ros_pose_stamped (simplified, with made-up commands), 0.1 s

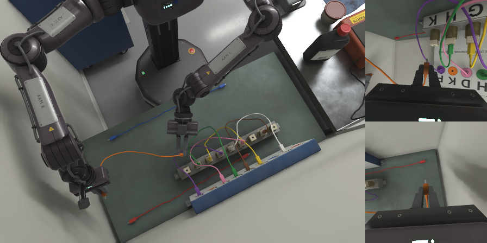R 599 -516 228, 37 -2 -93, -8 -100 -1, 12. L 595 -216 159, 82 -45 -35, 49 87 3, 12. Base. Camera 685 -252 1143, -19 9 -98, 44 90 0
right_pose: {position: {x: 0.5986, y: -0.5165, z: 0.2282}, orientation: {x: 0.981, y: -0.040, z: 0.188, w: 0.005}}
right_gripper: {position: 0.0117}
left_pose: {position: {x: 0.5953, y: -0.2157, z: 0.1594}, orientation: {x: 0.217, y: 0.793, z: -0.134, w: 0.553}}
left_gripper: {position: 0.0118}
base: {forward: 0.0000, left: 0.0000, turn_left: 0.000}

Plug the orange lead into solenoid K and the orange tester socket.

right_pose: {position: {x: 0.6125, y: -0.5242, z: 0.2285}, orientation: {x: 0.982, y: -0.004, z: 0.189, w: 0.000}}
right_gripper: {position: 0.0001}
left_pose: {position: {x: 0.6239, y: -0.2305, z: 0.1440}, orientation: {x: 0.197, y: 0.785, z: -0.141, w: 0.571}}
left_gripper: {position: 0.0000}
base: {forward: 0.0001, left: 0.0001, turn_left: 0.000}
